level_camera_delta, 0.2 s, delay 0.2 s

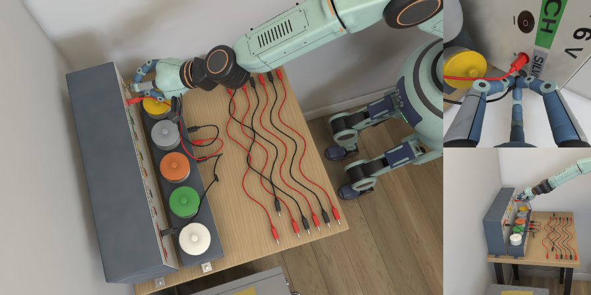R -215 832 452, -85 52 14, -44 -82 36, 7, tips 0 -13 146, 6 3 143, -12 7 146. Camera 1026, -2 94 33, 100 2 0

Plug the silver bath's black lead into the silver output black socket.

R497499499500500500493t500507496i496498498m510494494
